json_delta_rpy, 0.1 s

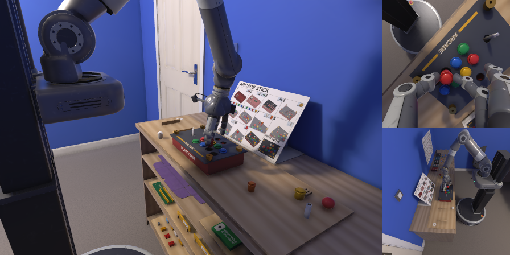R 488 -39 120, -11 13 -98, 78 62 0, 28, tips 0 -26 176, 30 95 177, 0 25 177, -30 95 176. Base. Camera -5 -688 477, 49 79 -36, 85 -53 1

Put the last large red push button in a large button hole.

{"arm": {"position": {"x": -0.7, "y": 0.1, "z": -2.0}, "grip": 0.09}}
